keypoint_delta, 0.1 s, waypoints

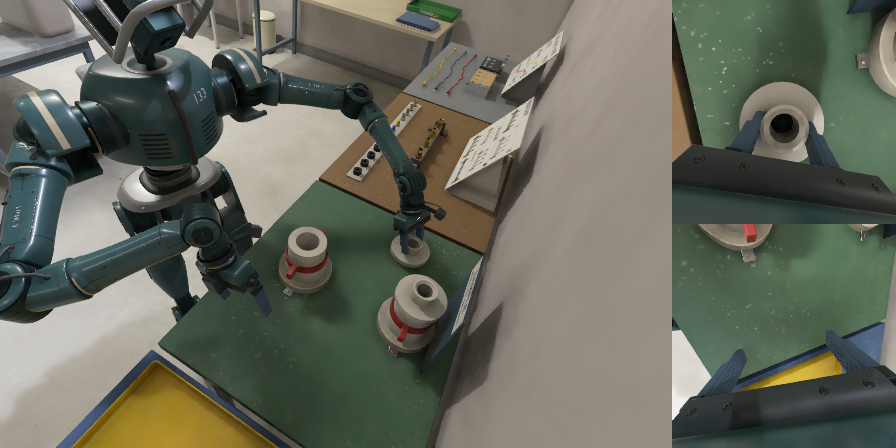R -119 650 351, 29 94 -16, 83 -34 -45, 110. L 321 772 634, 23 93 -28, -78 0 -63, 55. Base. Camera 812, 8 74 67, 99 -11 0

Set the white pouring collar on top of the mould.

R500500499500501503500503502 L500490500508500506492500494 B500500500
